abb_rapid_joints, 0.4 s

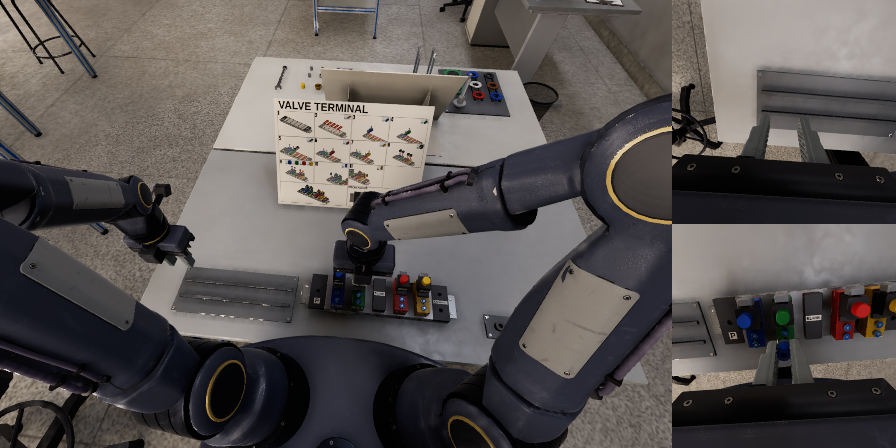R joints -33 31 8 124 -29 43 65, 296 -21 138, -1 -1 -100, -1 -100 1, 13. L joints -3 10 -37 123 -18 39 -21, 302 384 133, -1 0 -100, -1 -100 0, 32. Torso joints 556. Base. Head 6 57. Camera 42 8 737, 54 5 -84, 10 -100 0
T_ROB_R: MoveAbsJ [-33.1,31.3,7.9,123.7,-28.9,43.3,65.1], vmax, fine, tool0;
T_ROB_R: g_MoveTo 13.1;
T_ROB_L: MoveAbsJ [-2.6,10.1,-36.8,123.2,-17.6,38.9,-20.7], vmax, fine, tool0;
T_ROB_L: g_MoveTo 31.9;
Set_torso [556.0];
Set_base [0.0,0.0,0.0];
Set_head [5.6,56.7];

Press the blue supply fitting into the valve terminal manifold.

T_ROB_R: MoveAbsJ [-41.8,46.3,8.1,110.1,-28.0,43.4,72.4], vmax, fine, tool0;
T_ROB_R: g_MoveTo 0.0;
T_ROB_L: MoveAbsJ [-2.5,10.1,-36.8,123.2,-17.5,39.0,-20.8], vmax, fine, tool0;
